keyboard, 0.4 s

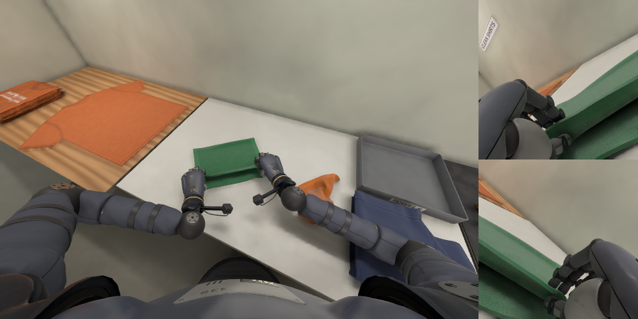R 79 533 390, -23 79 57, -22 -62 76, 9, tips 15 37 123, 21 60 125, 4 61 125, -13 60 122, -28 60 109. L -143 535 331, -6 79 61, 16 62 -77, 4, tips 16 -40 123, 23 -59 126, 4 -59 125, -13 -59 121, -27 -60 109. Base. Head 0 52. Camera 567, 0 78 62, 100 0 0

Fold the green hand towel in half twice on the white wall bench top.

R> d2 r2 s9 k2 l1 z22 thumb 0 -5 0 index 0 6 0 middle 0 6 0 ring 0 7 0 little 1 10 0 L> d2 r1 s9 k2 z25 thumb 0 5 0 index 0 -6 0 middle 0 -6 0 ring 0 -8 0 little 0 -8 0
